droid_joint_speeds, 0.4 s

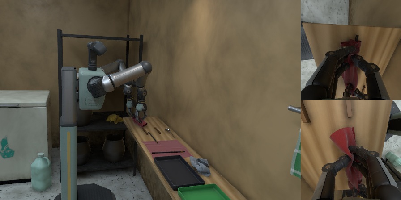R joints 116 0 -123 103 -53 18 13, 448 34 42, 0 0 -100, -100 2 0, 0, tips 0 -5 143, 23 3 145, 0 12 148, -23 4 145. L joints 112 42 -123 137 -66 -19 -1, 435 191 40, 31 0 -95, 95 -2 31, 0, tips 0 8 146, 23 2 145, 0 -9 149, -23 2 144. Torso joints 708. Base. Camera -91 -1903 691, 29 93 -23, 96 -29 6

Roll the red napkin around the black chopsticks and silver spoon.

[0.00, 0.00, 0.00, 0.00, 0.00, 0.00, 0.00, 1.00, 0.000, 0.000, 0.000, 0.000, 0.000, 0.000, 0.000, 0.000, 0.000, 0.000, 0.000, 0.000, 0.00, 0.00, 0.01, -0.02, 0.00, 0.04, -0.02, 1.00, 0.000, 0.000, 0.000, 0.000, 0.000, 0.000, 0.000, 0.000, 0.000, 0.000, 0.000, 0.000, 0.000, 0.000, 0.000, 0.000]
